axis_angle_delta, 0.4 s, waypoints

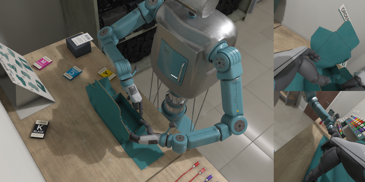R 395 45 70, 0 0 -100, 11 99 0, 73, tips 15 -12 123, 15 108 123, 6 43 74. L 474 147 91, -3 -99 -14, -100 2 6, 67, tips 15 -6 125, 21 -87 125, 4 -89 125. Base. Camera 919 648 1169, -42 -48 -77, -79 61 5

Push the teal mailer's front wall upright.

right position: 0.1 0.0 -0.1; rotation: 0.15 -0.10 -0.98 0.7; gripper: 7.4; thumb: 0.1 0.1 0.0; index: -0.2 0.0 0.0; middle: 0.0 0.0 0.0
left position: -0.2 0.1 -1.8; rotation: -0.01 -1.00 0.00 8.7; gripper: 6.8; thumb: 0.0 0.0 0.0; index: 0.0 0.0 -0.1; middle: -0.6 -0.3 0.0
base: 0.0 0.0 0.0
